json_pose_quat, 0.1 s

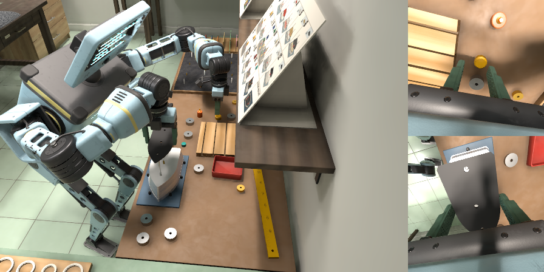R 482 -84 179, 0 0 -100, 95 31 0, 82. L 529 314 60, 0 -5 -100, -30 95 -5, 42. Base. Camera 934 -743 862, -31 70 -65, 92 40 -1
{"right": {"position": [0.482, -0.084, 0.179], "rotation": [0.001, 0.588, 0.809, 0.000], "gripper": 0.082}, "left": {"position": [0.529, 0.314, 0.060], "rotation": [0.003, 0.154, -0.988, 0.024], "gripper": 0.042}, "base": [0.000, 0.000, 0.000]}

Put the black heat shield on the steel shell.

{"right": {"position": [0.482, -0.084, 0.180], "rotation": [0.001, 0.587, 0.809, 0.000], "gripper": 0.071}, "left": {"position": [0.531, 0.323, 0.056], "rotation": [0.000, 0.167, -0.986, 0.004]}}
